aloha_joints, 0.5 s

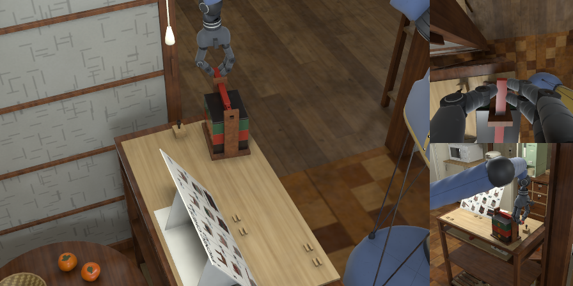R joints 124 46 -127 99 -77 23 -47, 766 -386 211, -6 2 -100, -100 -8 6, 14, tips 0 -18 175, 15 18 177, -15 19 177. Torso joints 641. Base. Camera 951 1257 1478, -8 -71 -70, -99 12 -1
[2.161, 0.805, -2.218, 1.729, -1.340, 0.407, -0.817, 0.09, 0.000, -0.018, 0.175, 0.015, 0.018, 0.177, -0.015, 0.019, 0.177, 0.641, 0.000, 0.000, 0.000]

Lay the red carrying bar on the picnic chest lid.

[2.156, 0.799, -2.208, 1.734, -1.338, 0.410, -0.804, 0.00, 0.000, 0.001, 0.166, 0.015, 0.001, 0.170, -0.015, 0.003, 0.171, 0.641, 0.000, 0.000, 0.000]
